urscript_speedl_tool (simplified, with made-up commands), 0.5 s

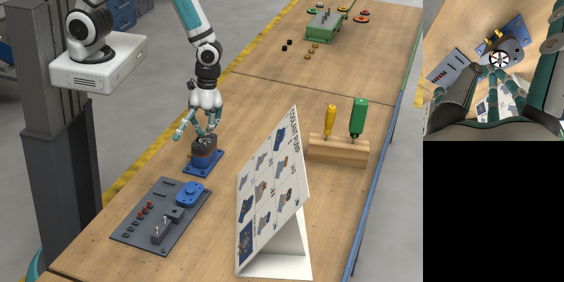R -3 896 1426, -6 99 -13, 91 0 -41, 5, tips 0 -9 147, 112 -37 129, 7 8 147, -7 8 147, -112 -36 129. Base. Camera 1020, 1 55 84, 100 -3 0

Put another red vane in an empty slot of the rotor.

speedl(in_tool([-0.033, -0.004, 0.002, -0.01, 0.01, -0.14]), a=5)
rq_move(236)
set_thumb([0.000, -0.010, 0.001])
set_index([0.000, 0.000, 0.000])
set_middle([0.006, 0.009, 0.001])
set_ring([-0.007, 0.008, 0.001])
set_little([0.000, 0.000, 0.000])
set_base([0.000, 0.000, 0.000])
